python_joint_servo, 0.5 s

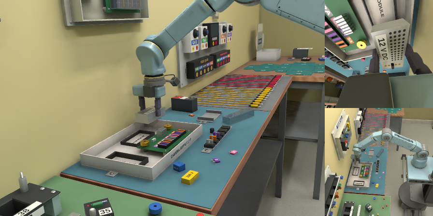R joints -2 56 3 71 -20 62 -95, 698 48 67, 0 0 -100, 100 -10 0, 49. Torso joints 522. Base. Camera 230 855 342, 47 -84 -27, -88 -47 -6
arm.servo_j([-0.044, 0.980, 0.061, 1.236, -0.355, 1.088, -1.653])
arm.gripper.move(0.049)
torso.move(0.522)
base.move(0.000, 0.000, 0.000)

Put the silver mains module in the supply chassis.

arm.servo_j([-0.158, 1.040, 0.079, 1.177, -0.379, 1.090, -1.609])
arm.gripper.move(0.040)
